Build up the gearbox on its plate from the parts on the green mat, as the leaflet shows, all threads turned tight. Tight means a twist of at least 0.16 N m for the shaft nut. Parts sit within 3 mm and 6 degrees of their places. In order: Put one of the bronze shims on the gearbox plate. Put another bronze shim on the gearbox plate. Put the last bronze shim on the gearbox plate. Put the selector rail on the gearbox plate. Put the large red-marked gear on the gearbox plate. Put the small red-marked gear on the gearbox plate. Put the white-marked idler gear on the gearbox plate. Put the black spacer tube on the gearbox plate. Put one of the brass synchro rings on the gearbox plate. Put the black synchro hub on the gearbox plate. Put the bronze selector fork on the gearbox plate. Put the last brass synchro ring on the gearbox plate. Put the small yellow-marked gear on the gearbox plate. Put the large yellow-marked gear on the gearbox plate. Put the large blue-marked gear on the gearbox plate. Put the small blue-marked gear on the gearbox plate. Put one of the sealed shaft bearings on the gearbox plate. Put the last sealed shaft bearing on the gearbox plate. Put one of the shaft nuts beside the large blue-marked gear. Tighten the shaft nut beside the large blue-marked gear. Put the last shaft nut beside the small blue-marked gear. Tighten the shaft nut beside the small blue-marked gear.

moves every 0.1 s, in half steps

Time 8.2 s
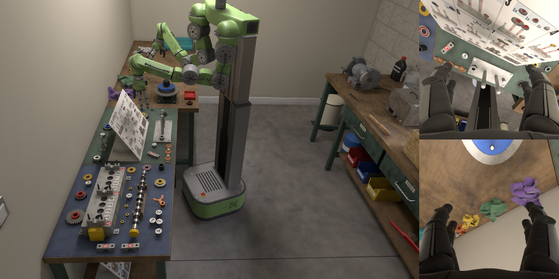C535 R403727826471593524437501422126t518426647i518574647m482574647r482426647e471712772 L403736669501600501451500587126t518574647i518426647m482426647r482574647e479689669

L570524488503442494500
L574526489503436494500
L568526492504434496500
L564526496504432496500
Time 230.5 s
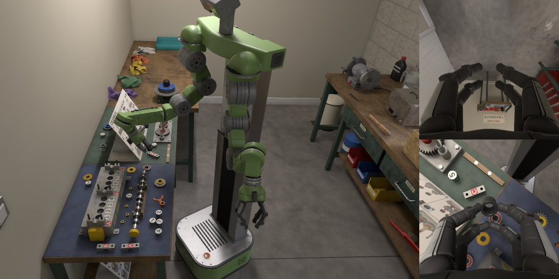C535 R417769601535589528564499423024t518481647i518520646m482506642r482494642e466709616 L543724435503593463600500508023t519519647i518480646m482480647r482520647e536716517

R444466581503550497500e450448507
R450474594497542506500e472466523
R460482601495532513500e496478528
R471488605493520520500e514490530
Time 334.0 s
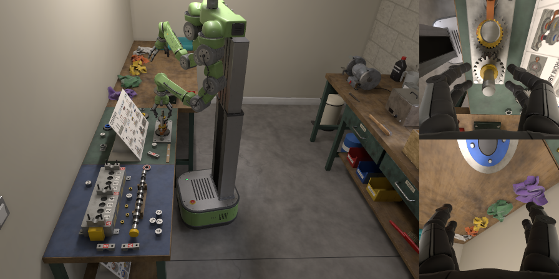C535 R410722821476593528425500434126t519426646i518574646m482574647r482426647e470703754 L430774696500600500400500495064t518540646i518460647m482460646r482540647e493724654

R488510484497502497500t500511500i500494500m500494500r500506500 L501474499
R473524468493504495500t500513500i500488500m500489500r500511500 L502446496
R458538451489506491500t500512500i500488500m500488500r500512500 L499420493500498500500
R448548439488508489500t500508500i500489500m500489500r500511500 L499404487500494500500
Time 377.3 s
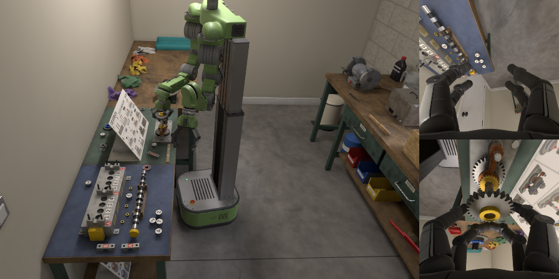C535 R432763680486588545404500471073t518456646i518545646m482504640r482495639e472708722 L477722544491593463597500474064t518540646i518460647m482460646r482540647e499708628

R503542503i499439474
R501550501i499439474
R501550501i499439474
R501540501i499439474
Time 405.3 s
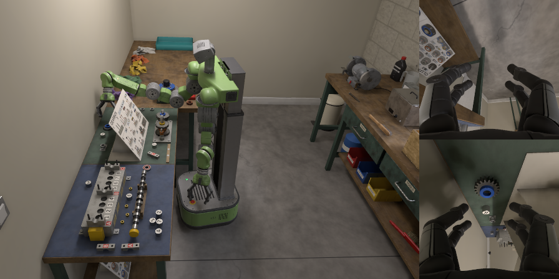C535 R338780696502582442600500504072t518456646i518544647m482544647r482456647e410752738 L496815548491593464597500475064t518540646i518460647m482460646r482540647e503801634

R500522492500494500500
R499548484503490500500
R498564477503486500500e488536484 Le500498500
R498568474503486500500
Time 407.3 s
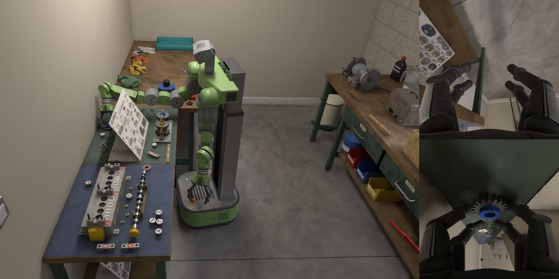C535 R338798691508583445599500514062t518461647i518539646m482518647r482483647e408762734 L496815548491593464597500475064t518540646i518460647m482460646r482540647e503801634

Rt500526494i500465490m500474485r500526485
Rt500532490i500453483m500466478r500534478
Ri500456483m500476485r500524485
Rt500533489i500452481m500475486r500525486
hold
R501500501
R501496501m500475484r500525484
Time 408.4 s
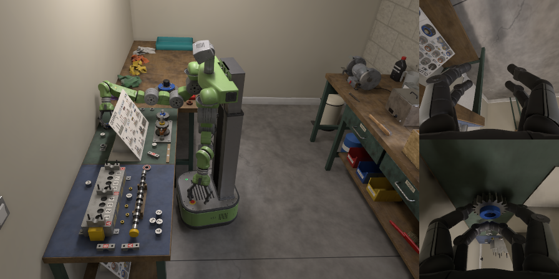C535 R338795692508583445599500514053t518467646i518536646m482505641r482495641e408761735 L496815548491593464597500475064t518540646i518460647m482460646r482540647e503801634

R504482507
Ri500452480
R501496501r500526483
hold
hold
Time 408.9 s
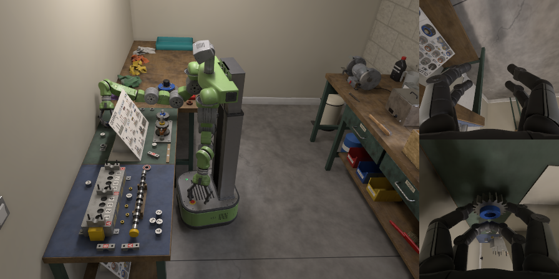C535 R338793692508583444599500514053t519467646i518536646m482505642r482495642e408760735 L496815548491593464597500475064t518540646i518460647m482460646r482540647e503801634

hold
hold
R504496502
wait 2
R501496501
hold
R501494501 L501498501
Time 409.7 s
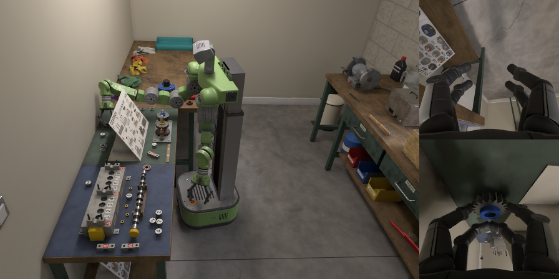C535 R338793692508583444599500514053t519467646i518536646m482505642r482495642e408760735 L496815548491593464597500475064t518540646i518460647m482460646r482540647e503801634

R503490500e496496498 L501492501e500494500
R503482500e497488500 L503484500e500486500
R501474501e497478500 L503478500e499480499
R503468503e497472500 L503472500e500476497
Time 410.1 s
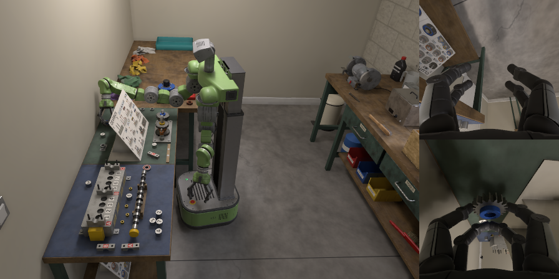C535 R338789692508583444599500514053t519467646i518536646m482505642r482495642e408758735 L496811548491593464597500475064t518540646i518460647m482460646r482540647e503798634

R503462503e496468498 L501464501e499472496
R501464501e496468498 L501464501e499470499
R503468500e496468498 L500470500e500470500
R504468502e499468499 L500470500e500472500
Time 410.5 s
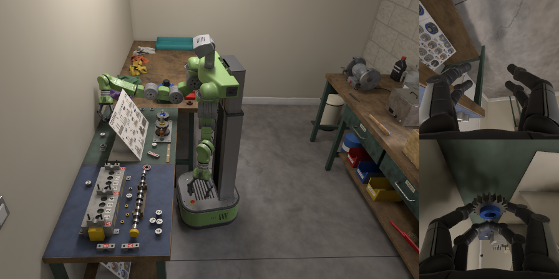C535 R338782692508583444599500514053t519467646i518536646m482505642r482495642e407752735 L496804548491593464597500475064t518540646i518460647m482460646r482540647e503791633

R503468503e497468500 L501470501e500472500
R501468501e497468500 L503470500e500472500
R503468500e496468498 L503470500e500472500
R503470500e497470500 L501472501e499472501
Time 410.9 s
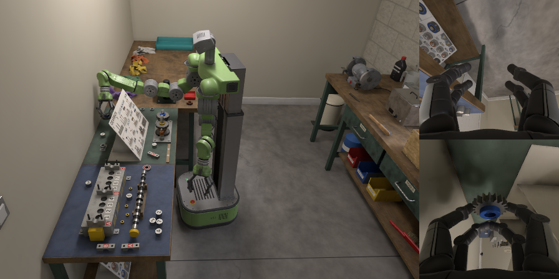C535 R338776692508583445599500514053t519467646i518536646m482505642r482495642e407745735 L496798548491593464597500475064t518540646i518460647m482460646r482540647e503785633

R503468503e497470500 L501470501e499472501
R503468503e497470500 L501470501e500472500
R501468501e497470500 L503472500e500472500
R503470500e499470499 L503472500e500474500
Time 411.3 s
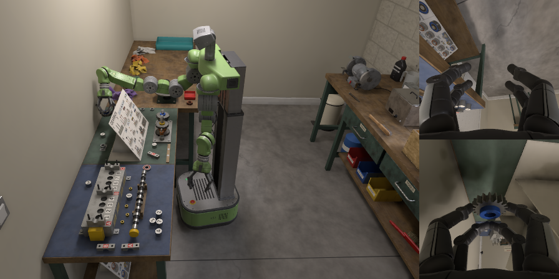C535 R338770692508583444599500514053t519467646i518536646m482505642r482495642e407739735 L496792548491593464597500475064t518540646i518460647m482460646r482540647e503779633

R503468500e499468499 L501470501e500474500
R504468502e497470500 L501470501e499472501
R503468503e497468500 L501470501e499472501
R503468503e496468498 L503470500e500472500
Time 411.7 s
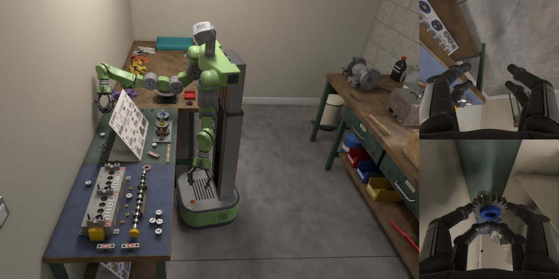C535 R338764692508583445599500514053t519467646i518536646m482505642r482495642e407733735 L496785548491593464597500475064t518540646i518460647m482460646r482540647e503773633

R501468501e496468498 L503470500e499472499
R501470501e499470499 L501472501e499474501
R504470502e497470500 L501472501e499474501
R504470502e499472499 L501474501e499474501
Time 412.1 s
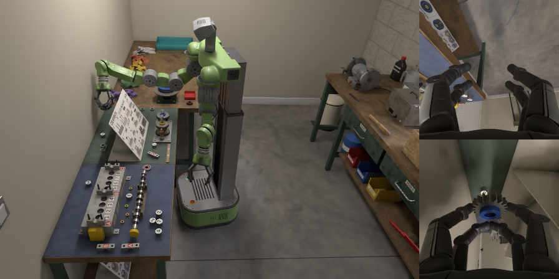C535 R338758692508583445599500514053t519467646i518536646m482505642r482495642e408727735 L496779548491593464597500475064t518540646i518460647m482460646r482540647e503767633

R503468503e496470498 L503472500e500472500
R501470501e497470500 L503472500e500474500
R501468501e497468500 L503470500e500474500
R504470502e499470499 L501472501e499474501
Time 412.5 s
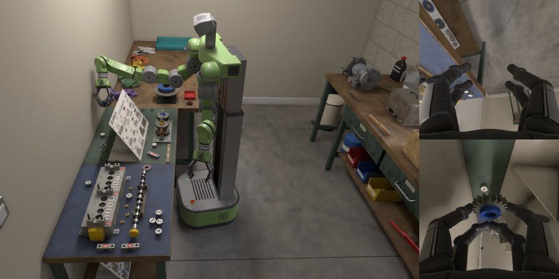C535 R338752692508583444599500514053t519467646i518536646m482505642r482495642e407721735 L496773548491593464597500475064t518540646i518460647m482460646r482540647e503761633

R504468502e499470499 L501470501e499472501
R504468502e497470500 L503470503e500472500
R501468501e496468498 L504470502e500472500
R501468501e496468498 L503470500e500472500
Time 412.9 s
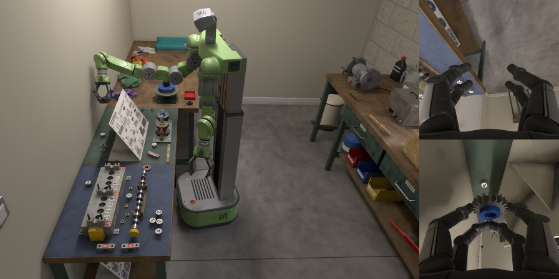C535 R338746692508583445599500514053t519467646i518536646m482505642r482495642e407715735 L496767548491593464597500475064t518540646i518460647m482460646r482540647e503755633

R504470502e499470499 L501472501e499474501
R504470502e499470499 L501472501e500474500
R503472503e497472500 L503474500e500474500
R501468501e496470498 L503472500e500472500
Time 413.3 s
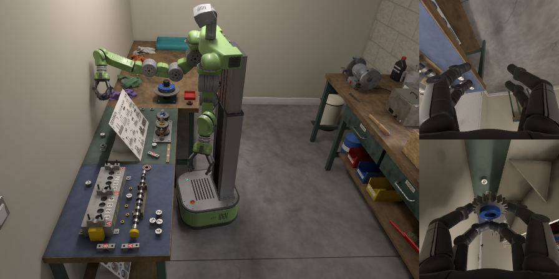C535 R338740692508583445599500514053t519467646i518536646m482505642r482495642e408709735 L496762548491593464597500475064t518540646i518460647m482460646r482540647e503749633

R501470501e497470500 L501472501e499474501
R504468502e499470499 L501472501e500474500
R504468502e499470499 L501470501e500474500
R504470502e497472500 L503472500e500474500
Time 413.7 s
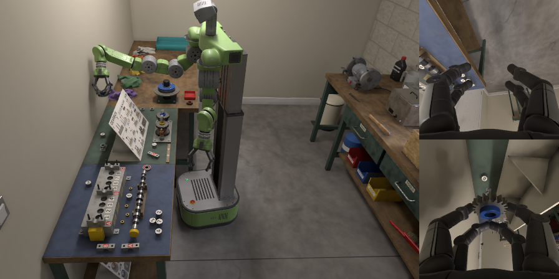C535 R338734692508583445599500514053t519467646i518536646m482505642r482495642e408703735 L496755548491593464597500475064t518540646i518460647m482460646r482540647e503743633

R501470501e496472498 L503472500e500474500
R501472501e497472500 L503474503e500476500
R503470503e497472500 L503474503e500476500
R504474502e499474499 L503476500e500478500
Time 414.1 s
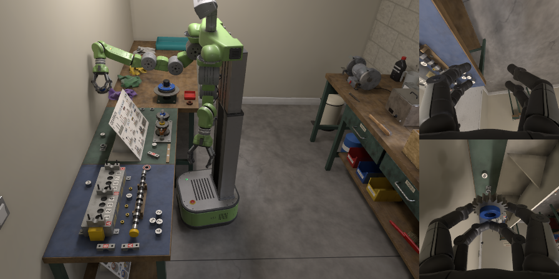C535 R338728692508583444599500514053t519467646i518536646m482505642r482495642e407698735 L496750548491593464597500475064t518540646i518460647m482460646r482540647e503737634

R504472502e499472499 L503474500e500476500
R504472502e499472499 L501474501e500474500
R503470503e497472500 L501472501e500474500
R503472503e496472498 L501474501e500476500
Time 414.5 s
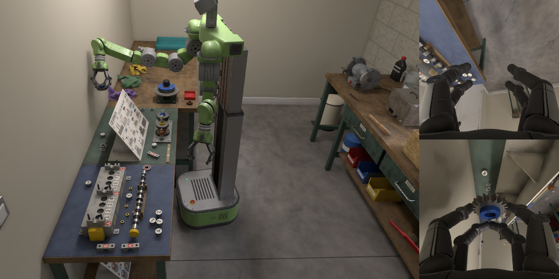C535 R338723692508583445599500514053t519467646i518536646m482505642r482495642e408692735 L496745548491593464597500475064t518540646i518460647m482460646r482540647e503732633

R501472501e496472498 L503474500e500476500
R503472500e497472500 L503476500e500476500
R504472502e499474499 L504476502e500478500
R504476502e499476499 L503476503e500478500
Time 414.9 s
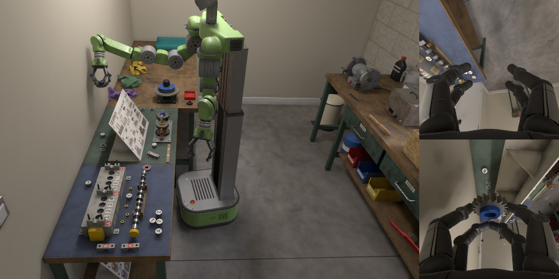C535 R338718692508583445599500514053t519467646i518536646m482505641r482495642e408687735 L496740548491593464597500475064t518540646i518460647m482460646r482540647e503727633

R503474503e497474500 L501474501e500478500
R503472503e496472498 L501474501e500476500
R503472503e497474500 L503476500e500476500
R504472502e497474500 L503476500e500478500
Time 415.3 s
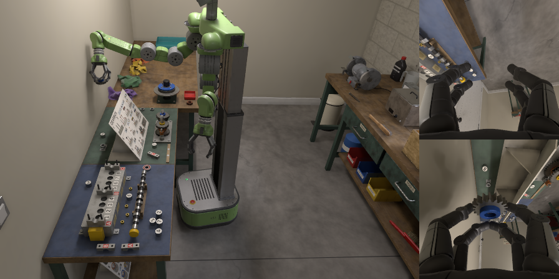C535 R338713692508583444599500514053t519467646i518536646m482505642r482495642e408682735 L496734548491593464597500475064t518540646i518460647m482460646r482540647e503721634

R504474502e499474499 L503476500e500478500
R503474500e496474498 L503476503e500478500
R503476500e496476498 L503478503e499480501
R503476503e497476500 L501478501e500480500
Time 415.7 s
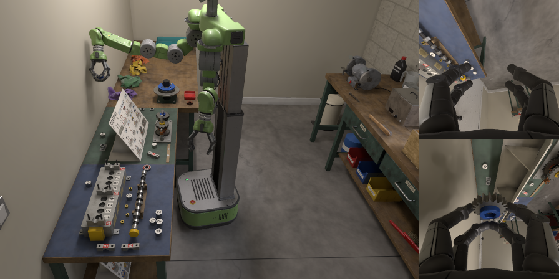C535 R338708692508583445599500514053t519467646i518536646m482505642r482495642e408677735 L496730548491593464597500475064t518540646i518460647m482460646r482540647e503717634

R503478503e497478500 L503480500e500480500
R504482502e499482499 L503486500e500484503
Re499486499 Le500490503
hold
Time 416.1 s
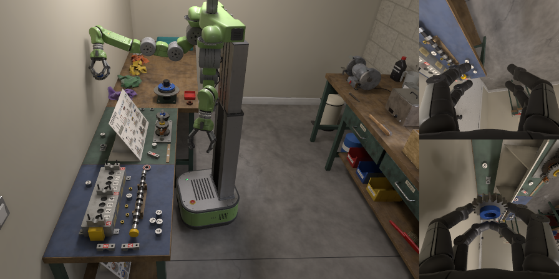C535 R338706692508583445599500514053t519467646i518536646m482505642r482495642e408674735 L496728548491593464597500475064t518540646i518460647m482460646r482540647e503713634

hold
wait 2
R511500501500498500500
R523504498501496501500
R541510495503492500500i501452480m500474483
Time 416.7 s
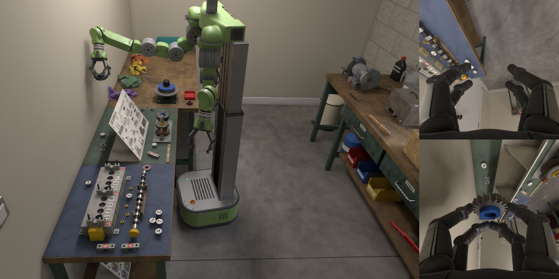C535 R340707692508583445599500515053t519467646i518536646m482505642r482495642e409675735 L495728548491593464597500475064t518540646i518460647m482460646r482540647e503713634

R556514493503490500500i501452480
R570522488501488499500i501452480 L504498502
R583528484501484499500i501452480
R593532483500482500500i501452480
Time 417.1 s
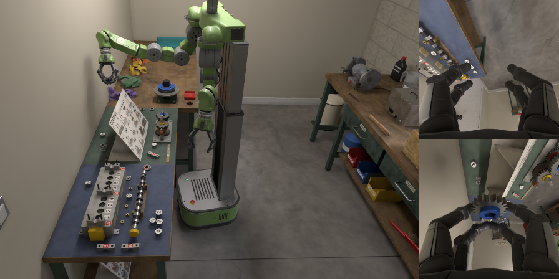C535 R354712689513584447597500524053t519467646i518536646m482505641r482495642e419683733 L496727548491593464597500475064t518540646i518460647m482460646r482540647e503713634

R596534483500480500500i501452480
R597534485501480499500i501452480
R597536485500480497500i501452480
R597536485499482499500i501452480
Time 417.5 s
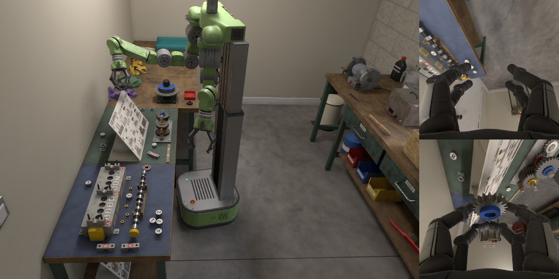C535 R375720685520584450593500537053t519467646i518536646m482505641r482495642e434691732 L496727548491593464597500475064t518540646i518460647m482460646r482540647e503713634

R597536482497482497500i501452480
R597538482497480497500i501452480
R596538483497480497500i501452480
R596538483499480499500i501452480
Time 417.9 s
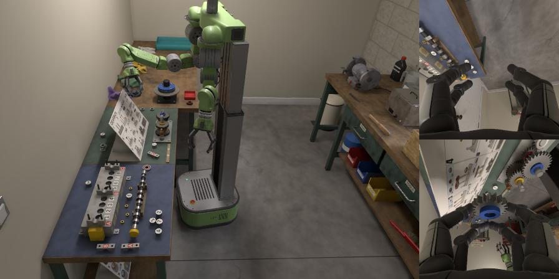C535 R395728681527583451587501549053t519467646i518536646m482505641r482495642e449698733 L496727548491593464597500475064t518540646i518460647m482460646r482540647e503713634

R596536483499482499500i501452480
R598536484500482497500i501452479
R597536485500480497500i501452479
R594536485500480500500i502452480
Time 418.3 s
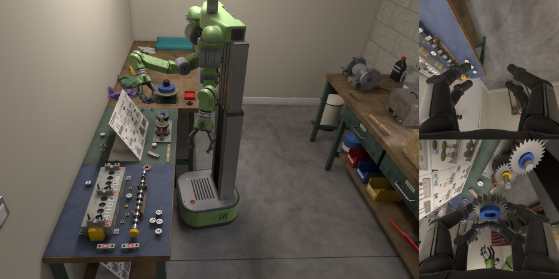C535 R416736677534583455580500560053t519467646i518536646m482505641r482495642e463704735 L496727548491593464597500475064t518540646i518460647m482460646r482540647e503713634

R589534484500482500500i502452480
R574528487501486499500i502452479
R556520493501490499500i502452479
R530508497t500531489i502453479
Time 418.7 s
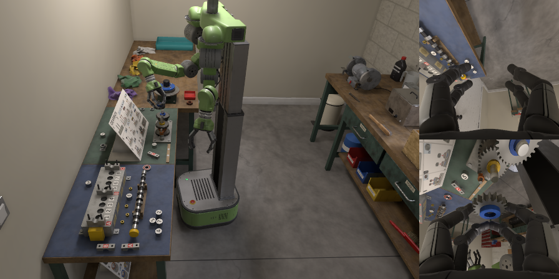C535 R432742674538583460573500568052t519467646i518535646m482505641r482495642e472709737 L496727548491593464597500475064t518540646i518460647m482460646r482540647e503713634

Ri502453480
R501498501i502453480
Ri502453480
Ri502453480 B500501499
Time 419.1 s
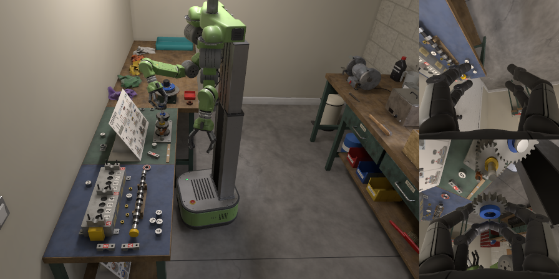C535 R433743674539583460573499569052t519467646i518535646m482505641r482495642e473709737 L496727548491593464597500475064t518540646i518460647m482460646r482540647e503713634

Ri502453480 B500505491
Ri502453479 B500512476
Ri502453479 B500520458
Ri502453480 B500528445
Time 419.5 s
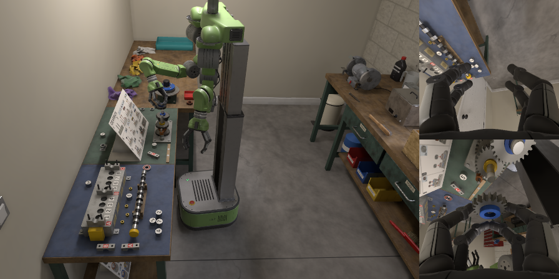C535 R432743675536583457577500564052t519467646i518535646m482505641r482495642e476709735 L487727546488593464595500469064t518540646i518460647m482460646r482540647e500713630

Ri502453480 B500532437
Ri502453480 B500533434
Ri502453479 B500532436
Ri502453479 B500529444
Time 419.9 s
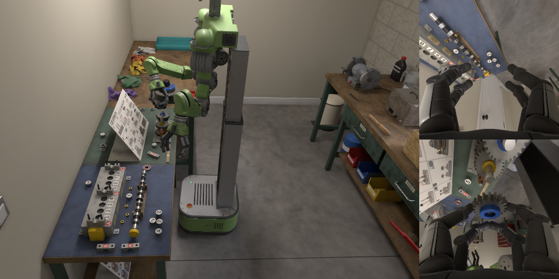C535 R432743676527583451588499548052t519467646i518535646m482505641r482495642e487709728 L461728538482593468587500451064t518540646i518460647m482460646r482540647e490713620

Ri502453480 B500522456
Ri502453480 B500513472
Ri502453479
Ri502453479
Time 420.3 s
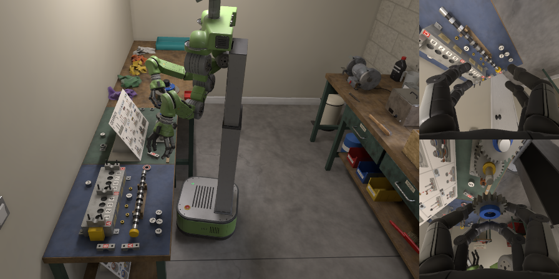C535 R431743677522583449592499540052t519467646i518535646m482505641r482495642e491709724 L447728537479593469582500443064t518540646i518460647m482460646r482540647e484713616

Ri502453479
Ri502453479
Ri502453479
Ri502453479
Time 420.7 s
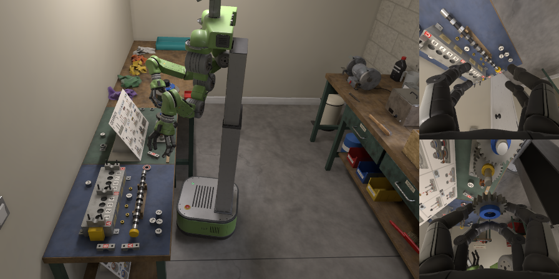C535 R432743678523583449592500540052t519467646i518535646m482505641r482495642e491709724 L448727538479593469582500443064t518540646i518460647m482460646r482540647e484713616

Ri502453479
Ri502453479
Ri502453479
Ri502453479
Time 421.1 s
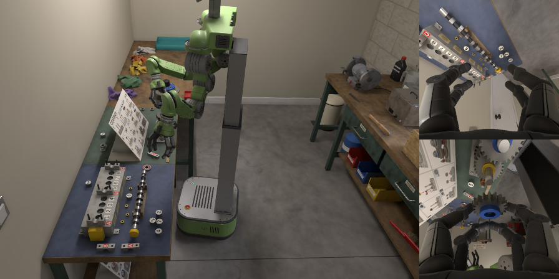C535 R432743677523583449592499540052t519467646i518535646m482505641r482495642e491709724 L448728538479593469582500443064t518540646i518460647m482460646r482540647e484713616

R503502503i502453479
R504522502i502453479
R506542500i502453479
R506550500499502501500i502453479
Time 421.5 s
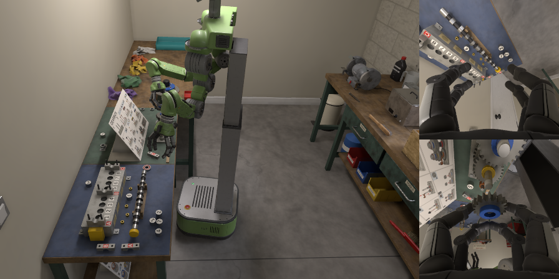C535 R432748677523583449592499540052t519467646i518535646m482505641r482495642e492712724 L448727538479593469582500443064t518540646i518460647m482460646r482540647e484713616

R504546502i502453479
R503526503i502453479
Ri502453479
Ri502453479
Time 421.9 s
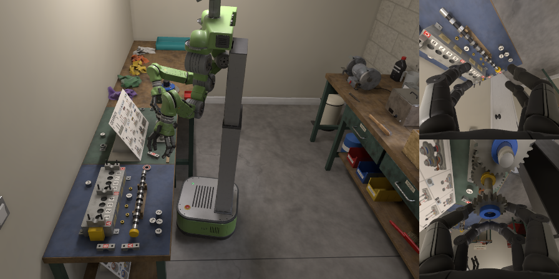C535 R432754677522583448592500539052t519467646i518535646m482505641r482495642e493715724 L448727538479593469582500443064t518540646i518460647m482460646r482540647e484713616

Ri503453479
R503500500i503453479
R500512497503500500500i503453479
R499524496506498500500i503453479
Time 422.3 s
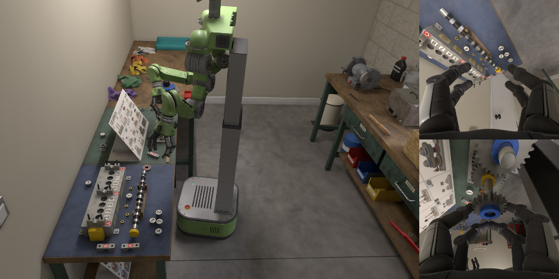C535 R432756677522584449592500539052t519467646i518535646m482505641r482495642e493715724 L448727538479593469582500443064t518540646i518460647m482460646r482540647e484713616

R501524499i503453479
R501520501i503453479
R500520503i503453479
R501522501i503453479
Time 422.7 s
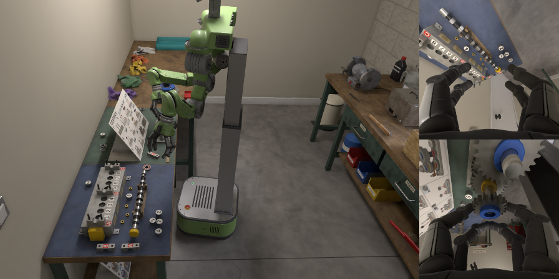C535 R432762677522584451592499540052t519467646i518535646m482505641r482495642e493717724 L448727538479593469582500443064t518540646i518460647m482460646r482540647e484713616

R503530503497500500500i503453479e503520500 Le500498500
R503536503i503453479
R501530501497502500500i503453479
R501522501i503453479
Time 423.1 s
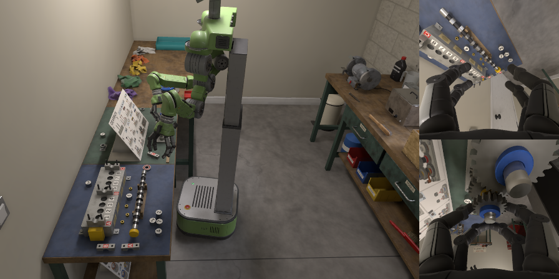C535 R432769677522583449592499539052t519467646i518535646m482505641r482495642e493721724 L448728538479593469582500443064t518540646i518460647m482460646r482540647e484713616

R501520501500500500500i503453479
R501518501i503453479
Ri503453479
Ri503453479
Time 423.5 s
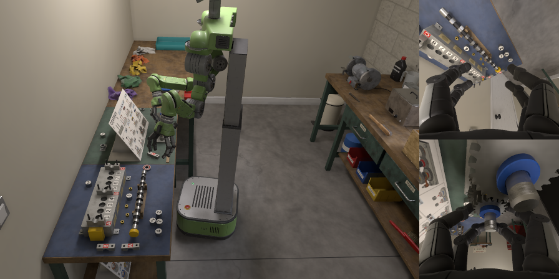C535 R432772677523583449592499540052t519467646i518535646m482505641r482495642e493724724 L448727538479593469582500443064t518540646i518460647m482460646r482540647e484713616

Ri503453479
Ri503453479
R503500503t500523494i502465489m500481489r500519489
Rt500507499i501489499m500494498r500506498
R503500500t500499500i500501500m500501500r500499500
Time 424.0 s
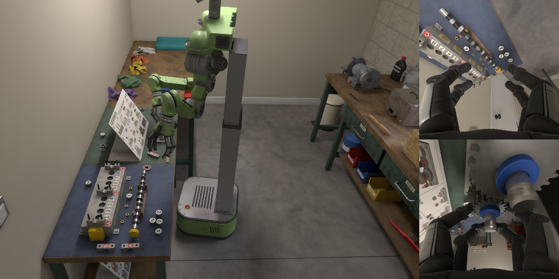C535 R432772677523583449592499540053t519466646i518536646m482506642r482495642e493724724 L448727538479593469582500443064t518540646i518460647m482460646r482540647e484713616

Rt500499500i500501500m500501500r500499500
Rt500499500i500501500m500501500r500499500
Rt500499500i500501500m500502500r500498500
Rt500495500i500504500m500509501r500491501
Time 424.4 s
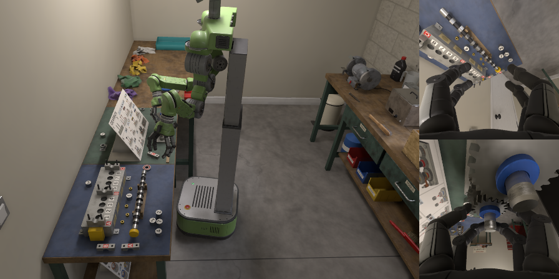C535 R432772677523583449592499540060t519463646i518539646m482508643r482492643e493725724 L448727538479593469582500443064t518540646i518460647m482460646r482540647e484713616

Rt500487500i500511500m500523503r500477503
R501500501t500485500i500515500m500531504r500469504
Rt500492500i500508500m500526503r500473503
Rt500501500i500501500m500516501
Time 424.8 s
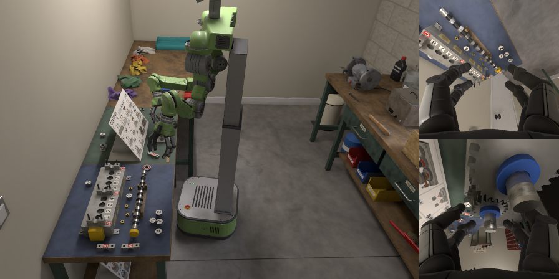C535 R432772677523583449592499540085t519450646i518551647m482538647r482462647e493725724 L448727538479593469582500443064t518540646i518460647m482460646r482540647e484713616

Rt500505500i500495500r500492500
Rt500505500i500494500m500503500
Rt500504500i500495500m500502500
R501496501i500495500
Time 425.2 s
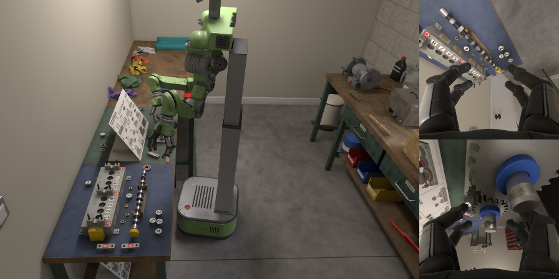C535 R432772677523583449592499540074t519456646i518546647m482542647r482458647e493725724 L448727538479593469582500443064t518540646i518460647m482460646r482540647e484713616

R501486501i500497500
R501474501e497508500 Le500498500
R503466500
R503466500
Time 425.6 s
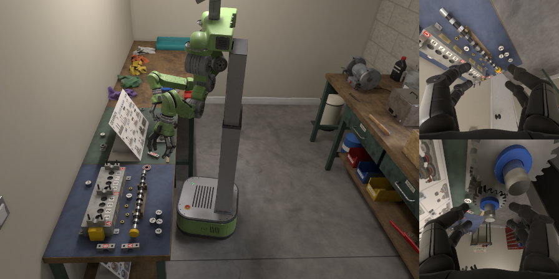C535 R432766676522583449592499539071t519457646i518543647m482543647r482458647e493725724 L448727538479593469582500443064t518540646i518460647m482460646r482540647e484713616

R501478501
hold
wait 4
R501500501
hold
